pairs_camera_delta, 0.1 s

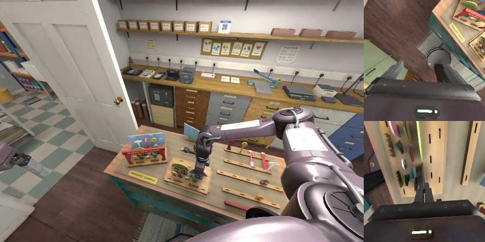R 102 279 717, -1 73 68, 30 -65 70, 2. L -451 164 333, 0 74 67, 93 -25 28, 110. Base. Head -22 42. Camera 777, 1 -75 -66

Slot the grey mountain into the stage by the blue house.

R: position x=+0 y=+3 z=+3 rotation rx=+0.1 ry=+0.1 rz=-0.1 grip=+11 | L: position x=+0 y=+0 z=+0 | base forward=+0 left=+0 turn_left=+0.0
